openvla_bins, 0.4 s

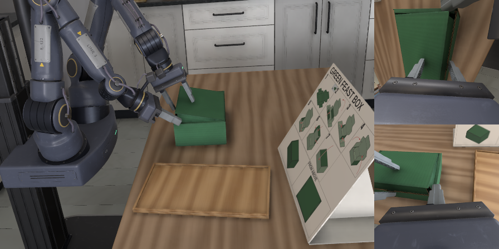R -31 -11 1386, 83 43 34, 14 43 -89, 0. L -17 -73 1485, 45 81 38, -89 38 26, 60. Base. Camera 699, -8 -89 -45

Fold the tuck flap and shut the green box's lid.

128 128 128 128 128 128 1 127 143 135 128 128 128 139 128 128 128
